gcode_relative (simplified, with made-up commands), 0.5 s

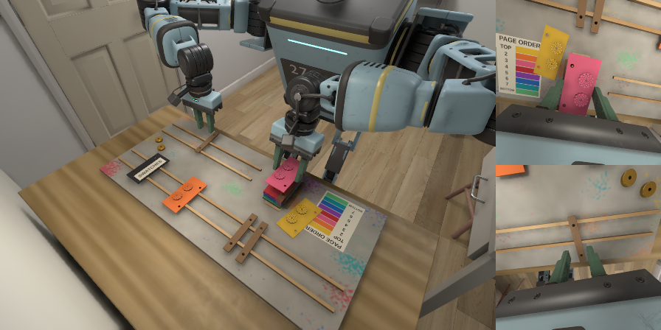R 407 -217 80, 0 -1 -100, 10 -99 1, 31. L 432 91 95, 17 -2 -99, -4 -100 2, 54. Base. Camera 833 277 561, -55 -43 -72, -60 80 -2

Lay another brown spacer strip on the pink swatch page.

T2 G91 G1 X0.1 Y0.1 Z-5.5 A0.0 B0.0 C0.0 S49.1
